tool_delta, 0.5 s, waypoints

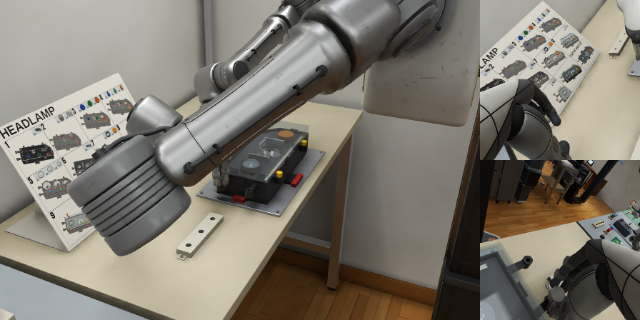R -50 609 1072, 1 100 2, -1 2 -100, 20, tips 16 33 134, 27 68 136, 8 70 136, -11 47 60. L -202 550 897, 0 100 0, 59 0 -81, 13, tips 16 -30 122, 18 -72 123, 7 -47 80, -11 -44 71. Base. Camera 694, 0 47 88, 100 1 0

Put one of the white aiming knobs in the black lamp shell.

R500501500497500628485t501503499i500498500m499495498r500500500 L500500500500500500499t500500500i500500500m500500499r500500500 B500500500
